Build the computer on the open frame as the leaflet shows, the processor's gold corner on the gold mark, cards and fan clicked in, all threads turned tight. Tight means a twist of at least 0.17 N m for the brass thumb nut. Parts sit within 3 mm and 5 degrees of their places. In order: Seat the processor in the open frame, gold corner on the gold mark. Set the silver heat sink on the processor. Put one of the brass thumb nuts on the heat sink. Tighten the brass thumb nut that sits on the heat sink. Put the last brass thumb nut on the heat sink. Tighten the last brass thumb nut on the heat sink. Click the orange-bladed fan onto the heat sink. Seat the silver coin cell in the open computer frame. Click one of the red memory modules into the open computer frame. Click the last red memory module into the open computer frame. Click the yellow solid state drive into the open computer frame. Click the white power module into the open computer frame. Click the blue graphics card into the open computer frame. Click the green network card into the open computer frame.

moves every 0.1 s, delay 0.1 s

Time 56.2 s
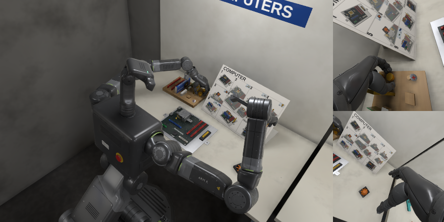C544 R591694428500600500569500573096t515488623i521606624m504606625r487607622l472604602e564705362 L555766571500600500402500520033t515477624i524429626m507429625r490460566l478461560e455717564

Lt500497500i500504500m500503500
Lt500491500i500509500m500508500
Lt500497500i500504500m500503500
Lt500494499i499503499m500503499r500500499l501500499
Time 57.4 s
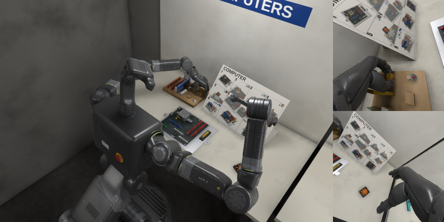C544 R591694428500600500569500573096t515488623i521606624m504606625r487607622l472604602e564705362 L555766570500600500402500520018t515468624i523436625m506435625r490460560l479461554e455717564

L499496500r500499498l500499498
L499491500
L499486500
L499483500t500488497r499499499l500499499
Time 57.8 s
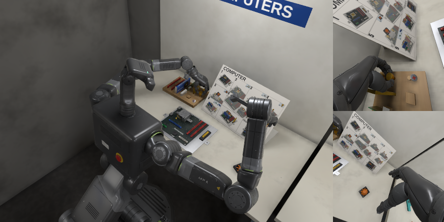C544 R591694428500600500569500573096t515488623i521606624m504606625r487607622l472604602e564705362 L555764571500600500402500520018t515468624i523436625m506435625r491459558l479460552e455717564

L499485500e501490500
L499491500
Lr500499499l500499499
hold
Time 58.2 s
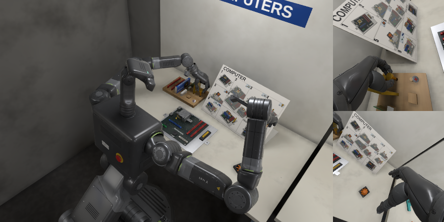C544 R591694428500600500569500573096t515488623i521606624m504606625r487607622l472604602e564705362 L555760571500600500402500520018t515468624i523436625m506435625r490458557l478459551e455714564

hold
L492491493500495500500
L485485485501489500500
L476484477501483500500
L470490470500479500500
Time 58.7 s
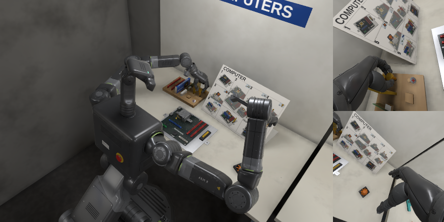C544 R591694428500600500569500573096t515488623i521606624m504606625r487607622l472604602e564705362 L553757568500600500401500513018t515468624i523436625m506435625r490458556l478458551e451711566

L468494468499476500500
L469497468499475500500e479479503
L470499469499475500500e485482501
L470499468499475500500e492484499
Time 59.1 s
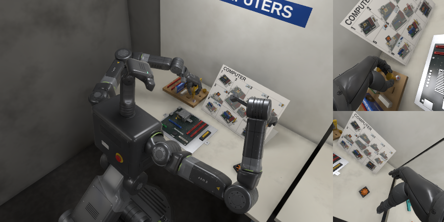C544 R591694428500600500569500573096t515488623i521606624m504606625r487607622l472604602e564705362 L540754556500600501402500481018t515468624i523436625m506435625r490458556l478458551e439702569

L469500468499474500500
L469499468500474500500
L468500468500476501500
L469501469500478501500
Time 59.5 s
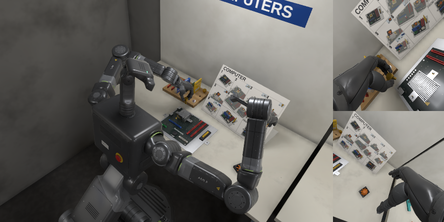C544 R591694428500600500569500573096t515488623i521606624m504606625r487607622l472604602e564705362 L528754542501600501415501448018t515468624i523436625m506435625r490458556l478458551e437697568

L475504475499483501500e513493495
L483506483499489500500
L491505491
L496503497500498501500
